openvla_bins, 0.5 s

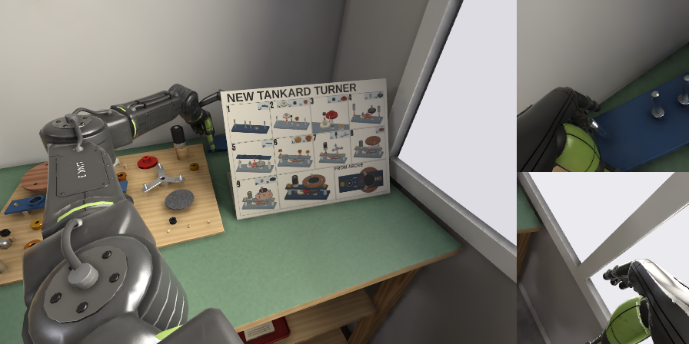R 431 178 117, 0 79 61, 66 -46 59, 96, tips 15 -12 123, 21 106 124, 4 106 125, -13 107 122, -28 104 102. L -157 -113 861, 22 74 63, 15 61 -77, 66, tips 15 8 124, 15 -102 125, 6 -43 74, -10 -40 66, -21 -39 59. Base. Head 52 38. Camera 471, 0 -79 -62

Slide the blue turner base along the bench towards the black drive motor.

128 128 128 128 128 128 255 128 128 128 128 128 128 128 128 128 128 128 128 128 128 128 137 96 101 128 126 136 175 128 128 128 128 128 128 128 128 128 128 128 128 128 128 128 128 128 128 128 128
